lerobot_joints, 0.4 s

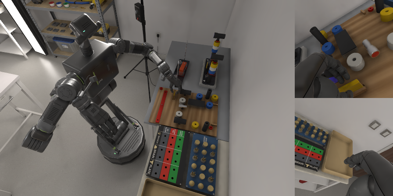R joints 97 64 -47 115 -95 109 -134, 381 -307 450, 0 0 -100, 100 0 0, 96, tips 15 -12 123, 21 106 124, 4 106 125, -13 107 122, -28 104 102. L joints 14 56 -23 117 32 -71 59, 441 312 71, 5 -16 -99, -96 -30 0, 20, tips 15 -30 125, 23 -64 125, 6 -65 125, -10 -40 66, -21 -39 60. Torso joints 382. Base. Camera 770 -511 1126, -36 50 -79, 84 54 -5
{"right_j1.pos": 97.2, "right_j2.pos": 64.0, "right_j3.pos": -46.8, "right_j4.pos": 115.4, "right_j5.pos": -95.4, "right_j6.pos": 109.5, "right_j7.pos": -134.5, "right_grip.pos": 100, "right_thumb_x.pos": 15.0, "right_thumb_y.pos": -12.0, "right_thumb_z.pos": 123.1, "right_index_x.pos": 21.1, "right_index_y.pos": 105.6, "right_index_z.pos": 124.2, "right_middle_x.pos": 4.0, "right_middle_y.pos": 106.3, "right_middle_z.pos": 125.3, "right_ring_x.pos": -12.5, "right_ring_y.pos": 106.7, "right_ring_z.pos": 121.6, "right_little_x.pos": -28.1, "right_little_y.pos": 104.4, "right_little_z.pos": 102.2, "left_j1.pos": 13.7, "left_j2.pos": 55.5, "left_j3.pos": -23.1, "left_j4.pos": 117.4, "left_j5.pos": 32.3, "left_j6.pos": -70.6, "left_j7.pos": 58.6, "left_grip.pos": 20, "left_thumb_x.pos": 14.7, "left_thumb_y.pos": -29.8, "left_thumb_z.pos": 124.7, "left_index_x.pos": 23.4, "left_index_y.pos": -64.3, "left_index_z.pos": 125.2, "left_middle_x.pos": 6.2, "left_middle_y.pos": -64.6, "left_middle_z.pos": 125.4, "left_ring_x.pos": -9.8, "left_ring_y.pos": -40.3, "left_ring_z.pos": 66.2, "left_little_x.pos": -21.3, "left_little_y.pos": -39.3, "left_little_z.pos": 59.7, "t1.pos": 382.2, "forward.pos": 0.0, "left.pos": 0.0, "turn_left.pos": 0.0}

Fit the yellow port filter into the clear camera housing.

{"right_j1.pos": 97.2, "right_j2.pos": 64.0, "right_j3.pos": -46.9, "right_j4.pos": 115.4, "right_j5.pos": -95.4, "right_j6.pos": 109.5, "right_j7.pos": -134.5, "right_grip.pos": 100, "right_thumb_x.pos": 14.9, "right_thumb_y.pos": -12.0, "right_thumb_z.pos": 123.1, "right_index_x.pos": 21.1, "right_index_y.pos": 105.6, "right_index_z.pos": 124.3, "right_middle_x.pos": 3.9, "right_middle_y.pos": 106.3, "right_middle_z.pos": 125.3, "right_ring_x.pos": -12.6, "right_ring_y.pos": 106.7, "right_ring_z.pos": 121.6, "right_little_x.pos": -28.2, "right_little_y.pos": 104.3, "right_little_z.pos": 102.2, "left_j1.pos": 13.3, "left_j2.pos": 55.1, "left_j3.pos": -23.5, "left_j4.pos": 116.8, "left_j5.pos": 31.6, "left_j6.pos": -69.7, "left_j7.pos": 58.4, "left_grip.pos": 18, "left_thumb_x.pos": 14.8, "left_thumb_y.pos": -33.2, "left_thumb_z.pos": 124.8, "left_index_x.pos": 23.4, "left_index_y.pos": -62.3, "left_index_z.pos": 125.2, "left_middle_x.pos": 6.2, "left_middle_y.pos": -62.1, "left_middle_z.pos": 125.4, "left_ring_x.pos": -9.8, "left_ring_y.pos": -40.3, "left_ring_z.pos": 66.3, "left_little_x.pos": -21.1, "left_little_y.pos": -39.3, "left_little_z.pos": 59.7, "t1.pos": 382.3, "forward.pos": 0.0, "left.pos": 0.0, "turn_left.pos": 0.0}
